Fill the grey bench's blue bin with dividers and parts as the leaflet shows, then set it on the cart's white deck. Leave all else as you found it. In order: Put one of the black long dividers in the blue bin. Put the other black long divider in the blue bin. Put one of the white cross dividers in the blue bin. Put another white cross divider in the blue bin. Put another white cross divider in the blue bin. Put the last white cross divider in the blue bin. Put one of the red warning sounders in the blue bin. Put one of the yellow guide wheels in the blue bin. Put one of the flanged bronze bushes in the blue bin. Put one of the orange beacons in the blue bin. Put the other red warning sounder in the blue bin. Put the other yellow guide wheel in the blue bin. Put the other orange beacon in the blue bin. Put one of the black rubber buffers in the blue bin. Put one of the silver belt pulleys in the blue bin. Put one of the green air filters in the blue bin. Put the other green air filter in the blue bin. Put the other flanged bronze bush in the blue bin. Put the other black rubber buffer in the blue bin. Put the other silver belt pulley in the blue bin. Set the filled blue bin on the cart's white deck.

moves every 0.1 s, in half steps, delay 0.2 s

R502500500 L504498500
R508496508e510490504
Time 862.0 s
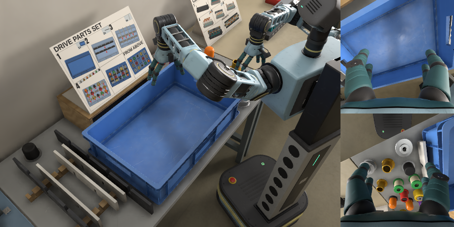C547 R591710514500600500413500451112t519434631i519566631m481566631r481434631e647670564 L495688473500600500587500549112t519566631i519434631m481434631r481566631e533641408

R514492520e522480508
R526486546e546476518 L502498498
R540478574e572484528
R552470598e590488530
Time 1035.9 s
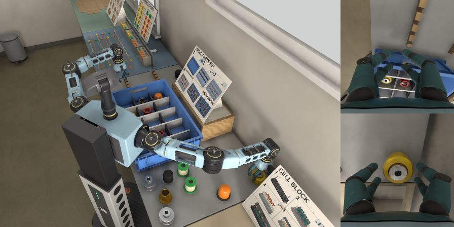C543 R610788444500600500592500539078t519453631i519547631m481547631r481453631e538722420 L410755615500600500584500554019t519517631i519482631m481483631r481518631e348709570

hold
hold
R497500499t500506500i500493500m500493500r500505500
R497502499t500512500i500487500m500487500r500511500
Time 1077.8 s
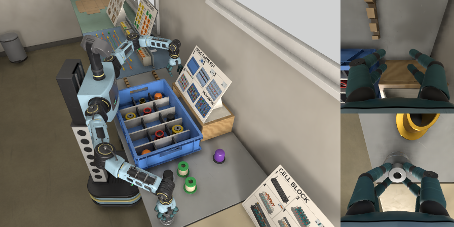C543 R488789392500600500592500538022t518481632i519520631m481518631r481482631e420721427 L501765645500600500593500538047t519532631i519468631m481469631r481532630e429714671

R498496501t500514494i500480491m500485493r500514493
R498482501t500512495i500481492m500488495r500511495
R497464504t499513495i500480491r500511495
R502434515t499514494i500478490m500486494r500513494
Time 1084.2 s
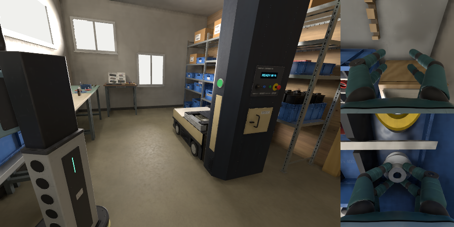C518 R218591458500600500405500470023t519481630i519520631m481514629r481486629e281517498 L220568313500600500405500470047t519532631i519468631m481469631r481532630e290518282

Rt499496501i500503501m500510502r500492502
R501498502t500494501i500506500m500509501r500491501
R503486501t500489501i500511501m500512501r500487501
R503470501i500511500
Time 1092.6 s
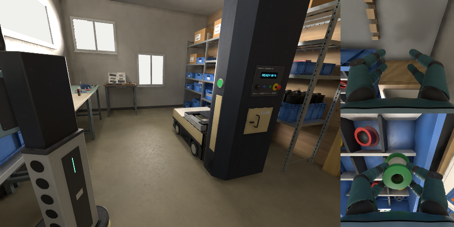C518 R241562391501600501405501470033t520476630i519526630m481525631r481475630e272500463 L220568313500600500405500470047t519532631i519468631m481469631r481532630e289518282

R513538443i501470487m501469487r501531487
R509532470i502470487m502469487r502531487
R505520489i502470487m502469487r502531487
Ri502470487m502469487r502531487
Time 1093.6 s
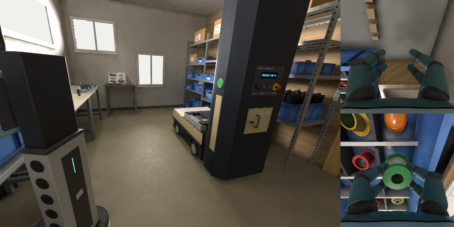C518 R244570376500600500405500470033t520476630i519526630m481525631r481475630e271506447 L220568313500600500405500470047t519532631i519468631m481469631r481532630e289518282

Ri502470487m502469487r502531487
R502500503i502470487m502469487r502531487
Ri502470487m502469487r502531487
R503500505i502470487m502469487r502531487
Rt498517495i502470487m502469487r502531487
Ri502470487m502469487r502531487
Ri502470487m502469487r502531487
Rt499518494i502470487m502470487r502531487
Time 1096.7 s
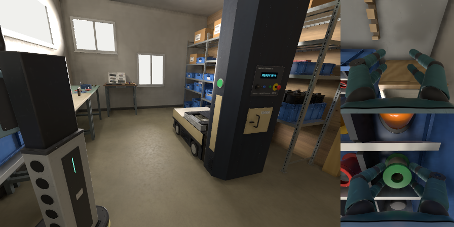C518 R244591376500600500405500470049t519467630i519533631m481532631r481467631e269515446 L220568313500600500405500470047t519532631i519468631m481469631r481532630e289518282

R501478502m500502500
R501454509
R500428522e506460523
R500412546
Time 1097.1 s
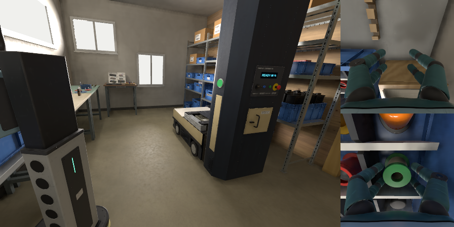C518 R244590376500600500405500470055t519464630i519536631m481536631r481464631e269514446 L220568313500600500405500470047t519532631i519468631m481469631r481532630e289518282

R499410573
R496422599
R495436614e515464601
R493450623e521470604
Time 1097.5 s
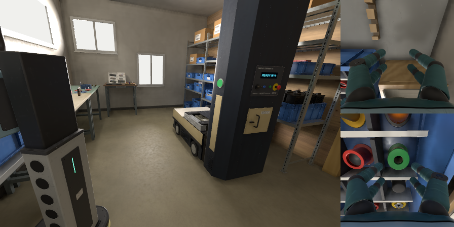C518 R244576383500600500405500470057t519463630i519536631m481537631r481463631e270506454 L220568313500600500405500470047t519532631i519468631m481469631r481532630e289518282

R494460627
R493468630
R494474631
R494480634e544500598
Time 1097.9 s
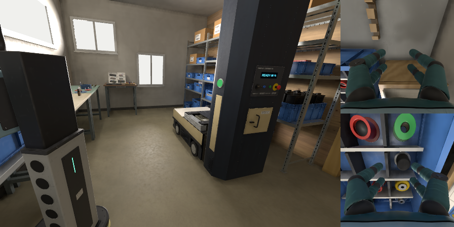C518 R242566406499600499405499470057t519463630i519536631m481537631r481463631e275500478 L220568313500600500405500470047t519532631i519468631m481469631r481532630e289518282

R494486634e550502592
R494488634
R494492634
R492494635
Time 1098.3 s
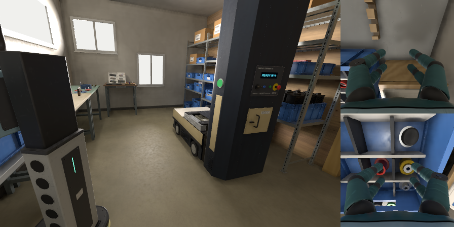C518 R241562429500600499405499470057t519463630i519536631m481537631r481463631e284501496 L220568313500600500405500470047t519532631i519468631m481469631r481532630e289518282

R492496635e557518568
R487496634e555518557
R480496632e547518545
R473500632e539520536
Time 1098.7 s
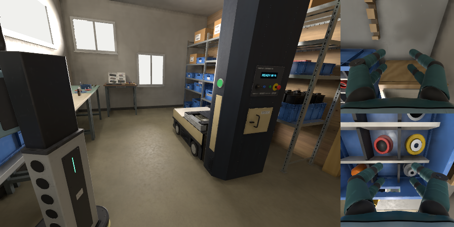C518 R239561449500600499405500470057t519463630i519536631m481537631r481463631e292504506 L220568313500600500405500470047t519532631i519468631m481469631r481532630e289518282

R470504631e532520529
R467512630e522520522
R468524628e516520516
R468540620
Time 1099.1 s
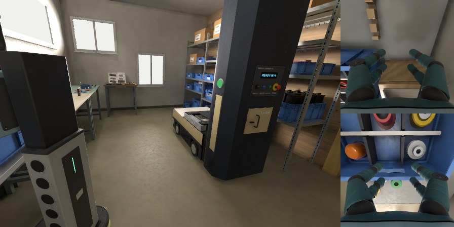C518 R234561475500600499405500470057t519463630i519536631m481537631r481463631e301508514 L220568314500600500405500470047t519532631i519468631m481469631r481532630e289518282

R473560610
R478574589
R486580562
R493572536
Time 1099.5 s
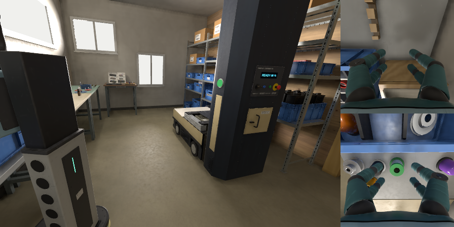C518 R229567493501600499405500470057t519463630i519536631m481537631r481463631e302511516 L220568314500600500405500470047t519532631i519468631m481469631r481532630e289518282

R498554518
R500534507
hold
hold
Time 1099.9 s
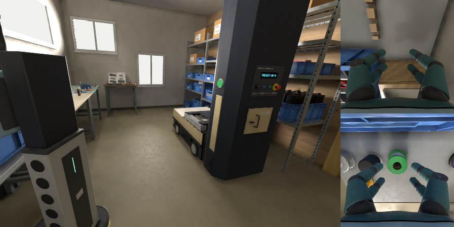C518 R227579501501600500405501470057t519463630i519536631m481537631r481463631e301516516 L220568314500600500405500470047t519532631i519468631m481469631r481532630e289518282

hold
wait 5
R503500498
hold
R502498499
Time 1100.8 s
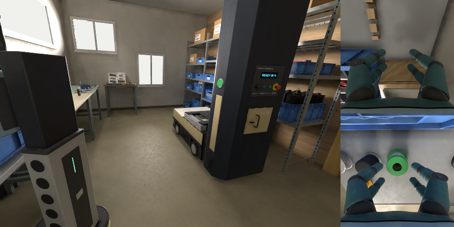C518 R226581502500600500405500470057t519463630i519536631m481537631r481463631e301516516 L220568314500600500405500470047t519532631i519468631m481469631r481532630e289518282

hold
hold
R503510501
R504524499
R504542499e493510497
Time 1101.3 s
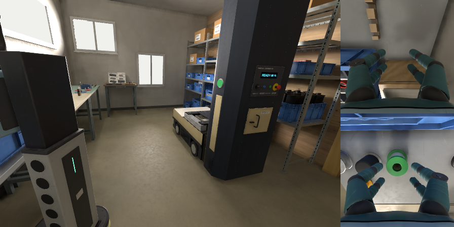C518 R226581501500600500405500470057t519463630i519536631m481537631r481463631e301517516 L220568314500600500405500470047t519532631i519468631m481469631r481532630e289518282

R504552499e493512497
R504546499e493510497
R504532499
R502518499
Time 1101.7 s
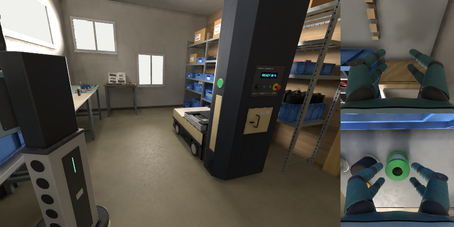C518 R227589501501600500405501470057t519463630i519536631m481537631r481463631e300518516 L220568314500600500405500470047t519532631i519468631m481469631r481532630e289518282

R502506499
hold
hold
R503500501t500506500i500494500m500494500r500506500
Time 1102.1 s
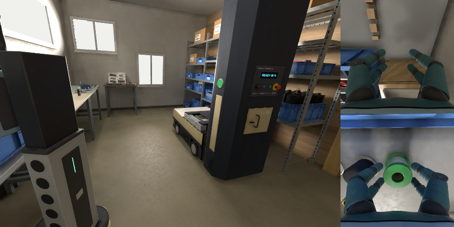C518 R227592501500600500405500470057t519463630i519536631m481537631r481463631e300519516 L220568314500600500405500470047t519532631i519468631m481469631r481532630e289518282

R503502501t500512500i500488500m500488500r500512500
Rm500488500r500512500
R502502499t500507500i500493500m500492500
Rt500504499i500491498m500491498r500508498
Rt500513497i500479494m500479494r500521494
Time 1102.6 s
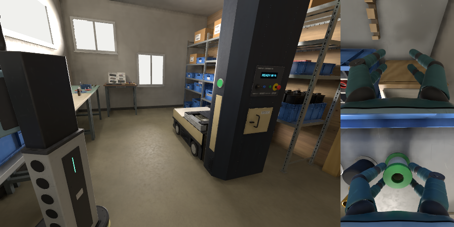C518 R227592501500600500405500470040t519472631i519529631m481529631r481471631e300519516 L220568314500600500405500470047t519532631i519468631m481469631r481532630e289518282

Rt500520493i500468487m500467487r500532487
R503496501t499520493r500532487 L503498501
R503486501t499519493m500470487 L503488501
R503468501 L503472501
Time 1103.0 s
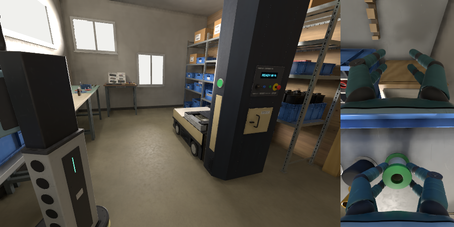C518 R227593501500600500405500470033t520475630i519525630m481525631r481474630e300519516 L220568314500600500405500470047t519532631i519468631m481469631r481532630e289518282

R502440499 L503444501
R503412498t499518494 L503418501
R506392491 L506396501
R509380484500502500500e507460496 L507396503
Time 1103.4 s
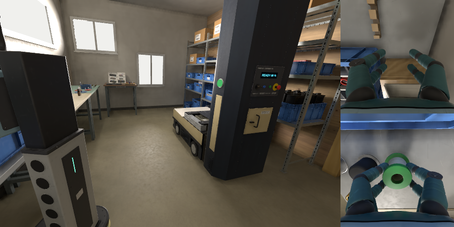C518 R227584501500600500405500470033t519476630i519525630m481525631r481474630e302517517 L220560314500600500405500470047t519532631i519468631m481469631r481532630e289516282

R513378472e504456492 L503438501e492476510
R518380462500504500500 L499494498
R524392443502504499500 L498540497
R532406426501506497500 L499558498
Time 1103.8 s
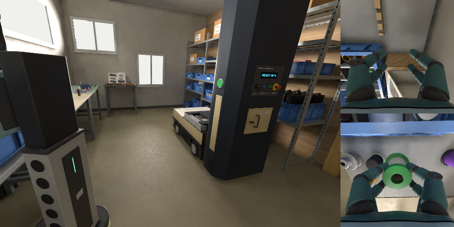C518 R229563497499600500404499471033t519476630i519525630m481525631r481474630e303510516 L220548314500600500405500470047t519532631i519468631m481469631r481532630e288512284

R540434408501508497500 L502552499
R547460394499510498500e497472488 L503536501
R550488387500512500500 L504520502
R549510390499514498500
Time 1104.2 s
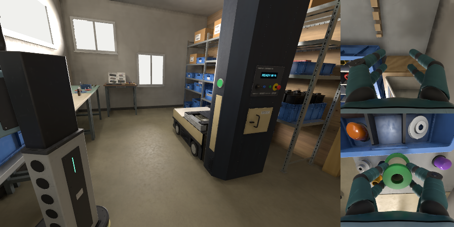C518 R234550482500600501403500475033t519476630i519525630m481525631r481474630e304505515 L220557314501600500405500470047t519532631i519468631m481469631r481532630e289515283

R543528406499518498500
R534538429497518499500
R522538457497514499500 L502498499
R513532479
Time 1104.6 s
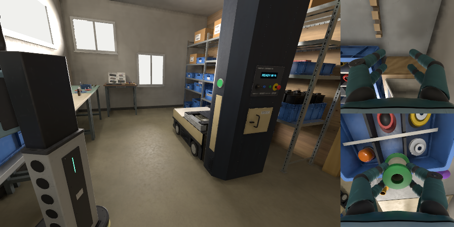C518 R241552467500600501401500484033t519476630i519525630m481525631r481474630e302503513 L220558314500600500405500470047t519532631i519468631m481469631r481532630e289515282

R507518493 L503498501
hold
hold
R503500501
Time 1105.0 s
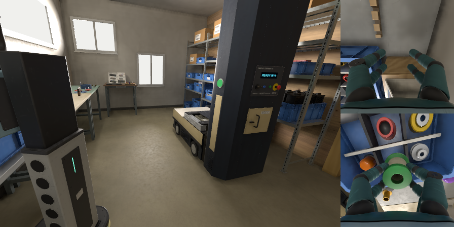C518 R243557463500600500401500488033t519476630i519525630m481525631r481474630e301504513 L220558314500600500405500470047t519532631i519468631m481469631r481532630e289515282

hold
hold
hold
hold
L502498503
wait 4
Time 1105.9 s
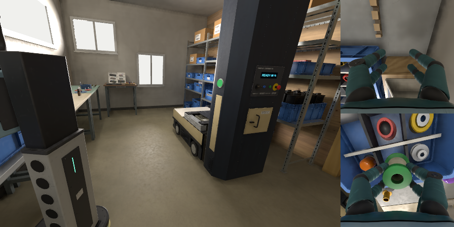C518 R243558462500600500401500488033t519476630i519525630m481525631r481474630e301505513 L220558314500600500405500470047t519532631i519468631m481469631r481532630e289515282

B497499502
B487496508
B473491516
B460487523
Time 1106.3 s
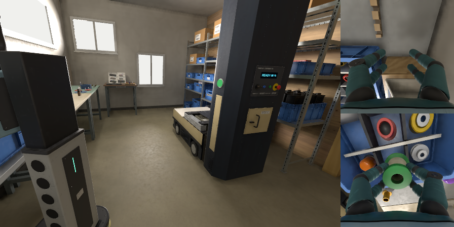C518 R243558462500600500401500488033t519476630i519525630m481525631r481474630e301505513 L221558313501600500405501470047t519532631i519468631m481469631r481532630e289515282

B451484528
B446482532
B444481533
B447482532
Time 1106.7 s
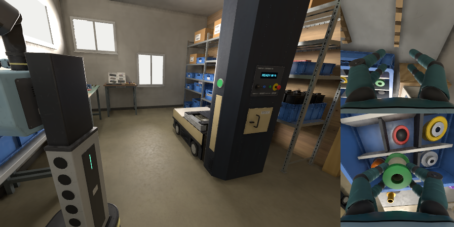C518 R259557459500600500402500480033t519476630i519525630m481525631r481474630e310505514 L247558309500600500407500463047t519532631i519468631m481469631r481532630e314515282

B453485528
B463488522
B475492515
B489496507
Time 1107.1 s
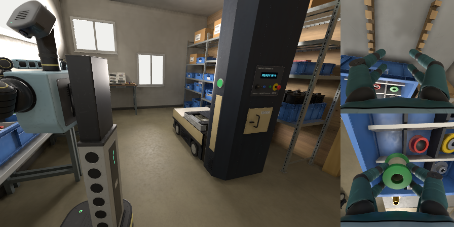C518 R277557456500600500404500471033t519476630i519525630m481525631r481474630e324505516 L281558306500600500411500454047t519532631i519468631m481469631r481532630e353515287

hold
hold
hold
hold
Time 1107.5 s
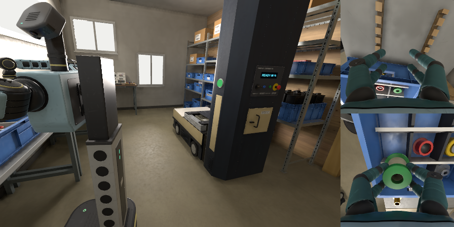C518 R279558456500600500405500470033t519476630i519525630m481525631r481474630e326505516 L284558305500600500412500453047t519532631i519468631m481469631r481532630e357515288

hold
hold
hold
hold
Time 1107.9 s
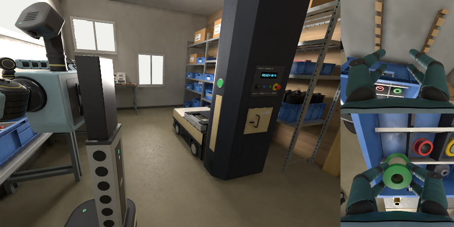C518 R279558456500600500405500470033t519476630i519525630m481525631r481474630e326505516 L284558305500600500412500453047t519532631i519468631m481469631r481532630e357515287

hold
hold
R508504494
R514512486
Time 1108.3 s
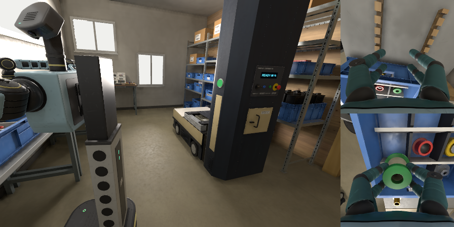C518 R279558456500600500405500470033t519476630i519525630m481525631r481474630e326505516 L284558305500600500412500453047t519532631i519468631m481469631r481532630e357515287

R523526473
R529538464
R528546467
R522550476
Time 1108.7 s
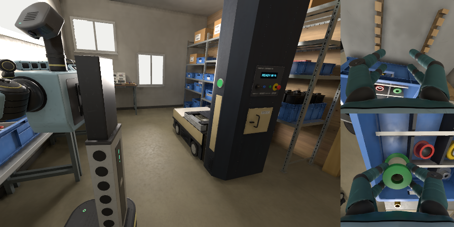C518 R281561452500600500405500470033t519476630i519525630m481525631r481474630e325505516 L284558305500600500412500453047t519532631i519468631m481469631r481532630e357515287

R514542488
R507530496
hold
R503504501
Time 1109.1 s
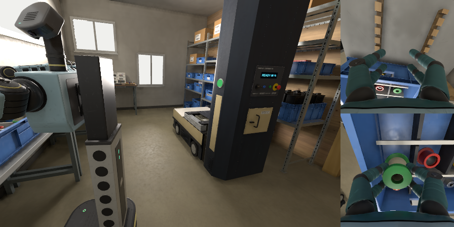C518 R284570448500600500405500470033t519476630i519525630m481525631r481474630e323507514 L284558305500600500412500453047t519532631i519468631m481469631r481532630e357515287

hold
hold
R502514503
R502532503
R502558503e492512496
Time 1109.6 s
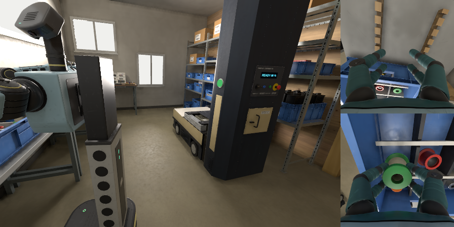C518 R284570448500600500405500470033t519476630i519525630m481525631r481474630e323508514 L284558305500600500412500453047t519532631i519468631m481469631r481532630e357515287

R502576503
R504580502
R504572502
R504556502
